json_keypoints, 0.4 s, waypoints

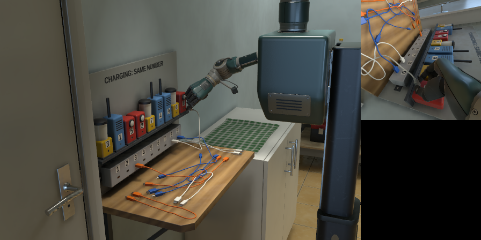R 557 -430 183, 66 -1 -75, 1 100 0, 2, tips 16 35 123, 16 59 125, 6 45 64, -10 42 57, -21 42 52. Base. Camera -146 1043 625, 43 -85 -29, -90 -44 -3
{"arm": {"points": [478.2, -429.3, 273.2, 557.4, -441.2, 183.2, 557.6, -419.2, 183.2], "thumb": [15.8, 34.9, 123.4], "index": [15.7, 59.2, 124.9], "middle": [6.3, 44.8, 64.1], "ring": [-9.8, 42.3, 56.8], "little": [-21.4, 41.7, 51.6]}, "base": [0.0, 0.0, 0.000]}

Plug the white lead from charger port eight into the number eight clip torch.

{"arm": {"points": [478.2, -429.3, 273.3, 557.3, -440.2, 183.2, 557.5, -420.2, 183.2], "thumb": [14.9, 39.9, 122.4], "index": [16.4, 53.7, 123.1], "middle": [6.2, 44.9, 64.0], "ring": [-9.9, 42.2, 56.6], "little": [-21.5, 41.5, 51.1]}, "base": [0.2, -0.1, 0.000]}
